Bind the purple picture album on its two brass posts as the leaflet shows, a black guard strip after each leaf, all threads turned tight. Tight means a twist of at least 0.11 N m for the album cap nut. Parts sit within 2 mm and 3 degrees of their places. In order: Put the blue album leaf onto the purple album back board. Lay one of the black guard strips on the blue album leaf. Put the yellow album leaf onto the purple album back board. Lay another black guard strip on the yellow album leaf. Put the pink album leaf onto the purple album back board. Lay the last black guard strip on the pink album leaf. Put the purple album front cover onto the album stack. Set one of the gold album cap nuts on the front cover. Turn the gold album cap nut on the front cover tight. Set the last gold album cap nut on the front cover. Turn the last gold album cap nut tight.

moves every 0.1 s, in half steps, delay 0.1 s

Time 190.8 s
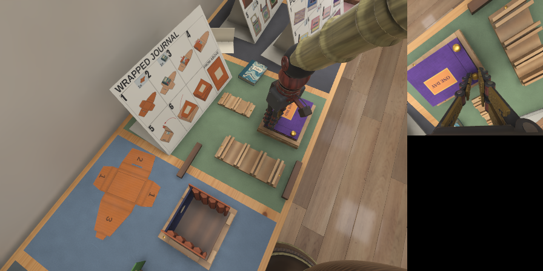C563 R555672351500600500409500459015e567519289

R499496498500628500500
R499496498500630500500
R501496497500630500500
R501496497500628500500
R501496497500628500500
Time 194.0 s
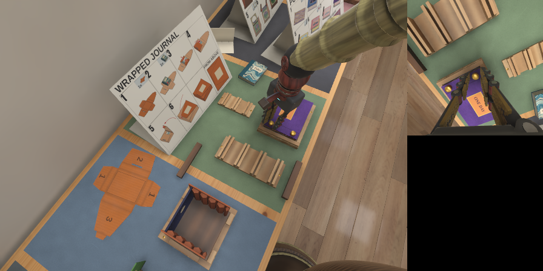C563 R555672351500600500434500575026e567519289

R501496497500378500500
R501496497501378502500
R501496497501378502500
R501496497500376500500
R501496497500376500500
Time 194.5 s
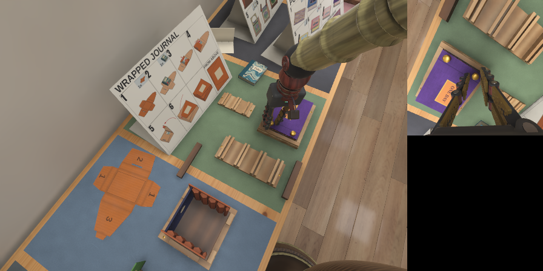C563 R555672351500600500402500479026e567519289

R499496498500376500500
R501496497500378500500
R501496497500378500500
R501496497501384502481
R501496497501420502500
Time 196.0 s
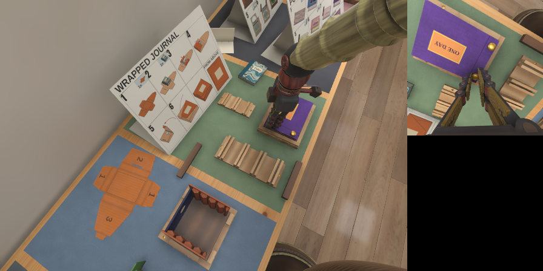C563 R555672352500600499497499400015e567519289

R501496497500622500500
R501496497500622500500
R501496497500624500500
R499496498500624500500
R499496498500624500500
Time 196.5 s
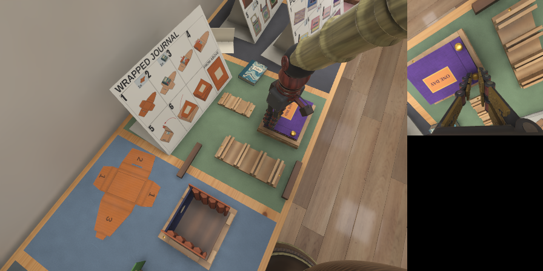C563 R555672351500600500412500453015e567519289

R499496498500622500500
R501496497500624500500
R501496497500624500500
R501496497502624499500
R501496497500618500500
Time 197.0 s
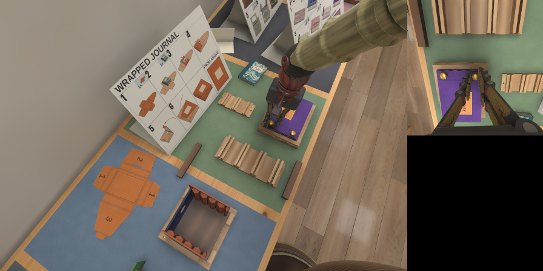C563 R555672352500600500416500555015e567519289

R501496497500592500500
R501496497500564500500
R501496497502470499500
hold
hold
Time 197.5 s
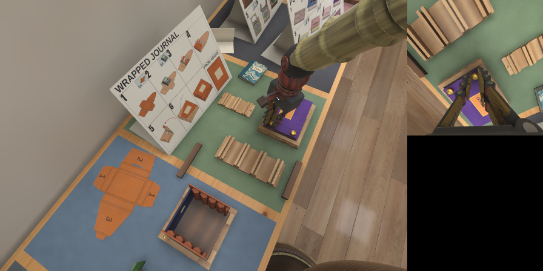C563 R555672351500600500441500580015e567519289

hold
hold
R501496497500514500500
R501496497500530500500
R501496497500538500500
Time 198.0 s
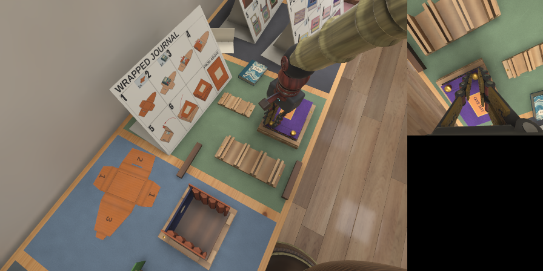C563 R555672352500600500443500582015e567519289

R501496497500540500500
R501496497500540500500
R501496497500538500500
R501496497500526500500
R501496497502516499517
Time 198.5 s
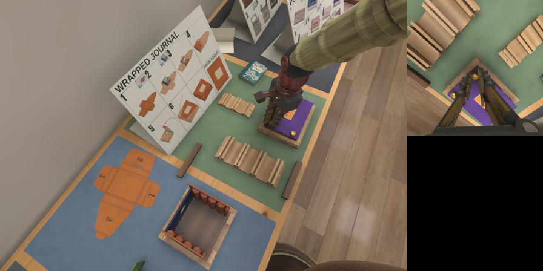C563 R555672352500600500472500596015e567519289

hold
hold
hold
hold
hold
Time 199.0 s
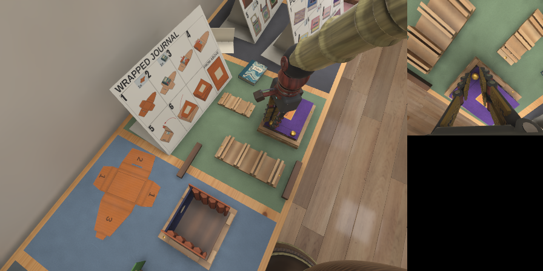C563 R555672352501600500476500597026e567519289

hold
hold
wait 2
R501486497
R501476497501500502500
R500456496
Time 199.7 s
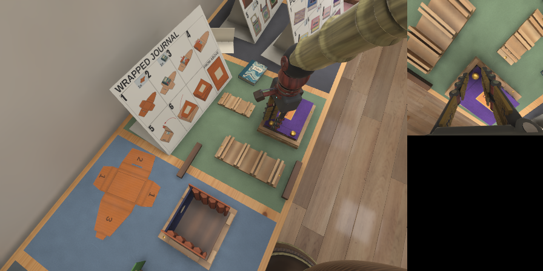C563 R555671352501600500476500597032e567518288

R503444489503500501540
R505430478511500503540
R507428463517500504540
R510424447525500506540
R513422441529500505540
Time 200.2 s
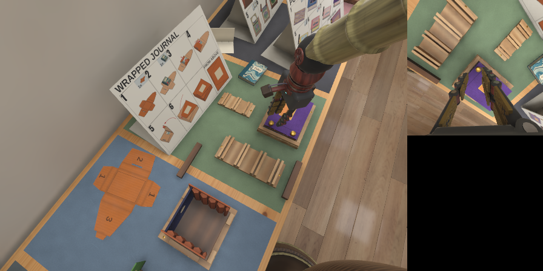C563 R556656347498600509476490597036e569506279

R513426438529500506540
R512430443528500507540
R509448457521500504540
R507466472513500502540
R503484486506500501540
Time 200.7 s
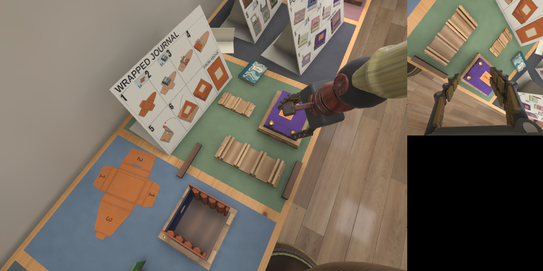C563 R559640333493594533477467591078e574488256

R502492496501500502540
R502496499500500500540
R501496497500500500532
hold
hold
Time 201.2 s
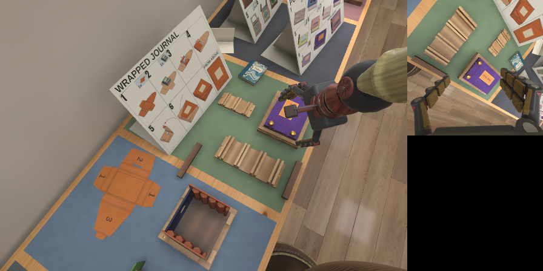C563 R559639333493594534477465591122e574486253

hold
hold
hold
hold
hold
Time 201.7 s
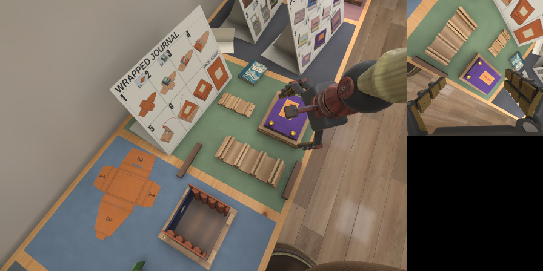C563 R559639333493594534477465591132e574486253

hold
hold
hold
hold
hold
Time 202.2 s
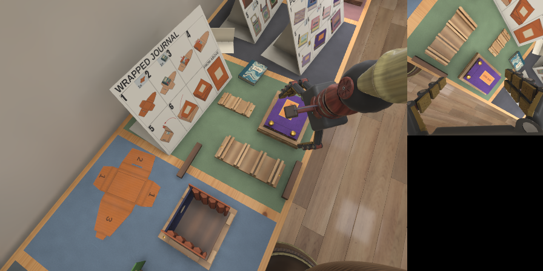C563 R559639333493594534477465591132e574486253

done
